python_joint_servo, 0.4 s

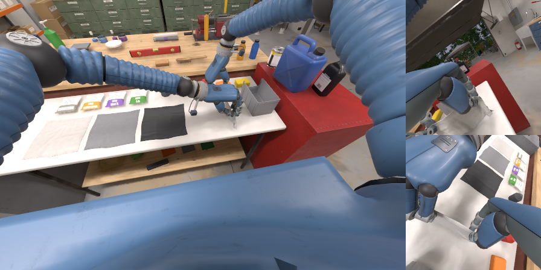R joints 108 16 35 58 -33 -59 -74, 788 -282 931, -1 -44 -90, 0 90 -44, 0, tips 27 68 196, 38 90 199, 7 86 197, -22 86 193. L joints 93 6 60 83 14 -14 -105, 587 -284 933, 1 -44 -90, 1 90 -44, 0, tips 27 -68 195, 36 -91 199, 7 -85 197, -22 -85 194. Torso joints 319. Camera 96 -17 1473, 57 -11 -81, -19 -98 0
right.servo_j([1.883, 0.287, 0.615, 1.012, -0.576, -1.028, -1.295])
right.gripper.move(0.000)
right.move_thumb(0.027, 0.068, 0.196)
right.move_index(0.038, 0.090, 0.199)
right.move_middle(0.007, 0.086, 0.197)
right.move_ring(-0.022, 0.086, 0.193)
left.servo_j([1.628, 0.112, 1.045, 1.452, 0.253, -0.244, -1.841])
left.gripper.move(0.000)
left.move_thumb(0.027, -0.068, 0.195)
left.move_index(0.036, -0.091, 0.199)
left.move_middle(0.007, -0.085, 0.197)
left.move_ring(-0.022, -0.085, 0.194)
torso.move(0.319)

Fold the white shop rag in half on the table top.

right.servo_j([1.838, 0.171, 0.612, 0.985, -0.586, -0.981, -1.203])
right.move_thumb(0.029, 0.084, 0.189)
right.move_index(0.036, 0.078, 0.195)
right.move_middle(0.007, 0.084, 0.196)
right.move_ring(-0.022, 0.086, 0.194)
left.servo_j([1.549, 0.266, 1.068, 1.519, 0.199, -0.284, -1.924])
left.move_thumb(0.029, -0.084, 0.189)
left.move_index(0.036, -0.076, 0.194)
left.move_middle(0.007, -0.084, 0.197)
left.move_ring(-0.022, -0.086, 0.194)
